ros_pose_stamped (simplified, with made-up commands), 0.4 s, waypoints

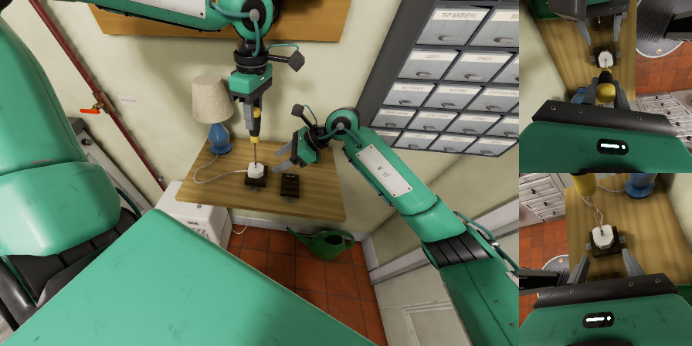R 490 179 954, -22 65 -72, 95 32 0, 63. L 464 248 1087, 0 0 -100, -100 -2 0, 28. Camera 124 40 1331, 58 32 -75, 49 -87 0
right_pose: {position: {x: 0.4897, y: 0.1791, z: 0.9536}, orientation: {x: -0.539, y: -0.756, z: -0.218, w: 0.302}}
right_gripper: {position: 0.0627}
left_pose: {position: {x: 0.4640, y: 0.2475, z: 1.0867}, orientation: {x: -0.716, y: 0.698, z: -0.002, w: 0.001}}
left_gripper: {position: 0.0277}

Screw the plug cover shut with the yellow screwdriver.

right_pose: {position: {x: 0.4896, y: 0.1788, z: 0.9536}, orientation: {x: -0.538, y: -0.756, z: -0.218, w: 0.303}}
left_pose: {position: {x: 0.4637, y: 0.2473, z: 1.0871}, orientation: {x: -0.664, y: 0.748, z: -0.003, w: 0.002}}
left_gripper: {position: 0.0001}
